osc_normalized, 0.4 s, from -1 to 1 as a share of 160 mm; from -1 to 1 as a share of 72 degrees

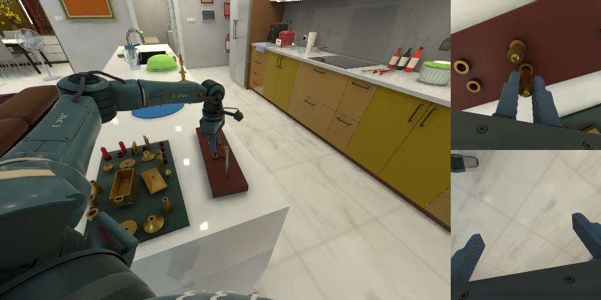R 541 -217 315, 0 -1 -100, 98 18 0, 110. L 529 361 86, 0 1 -100, -97 -25 0, 17. Base. Head 32 38. Camera 102 46 487, 67 42 -62, 53 -85 0

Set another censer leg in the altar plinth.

[0.000, 0.000, 0.000, 0.000, 0.000, 0.000, -1.00, 0.001, 0.000, -0.058, 0.003, 0.002, 0.000, 0.99, 0.000, 0.000, 0.000, 0.000, 0.000]
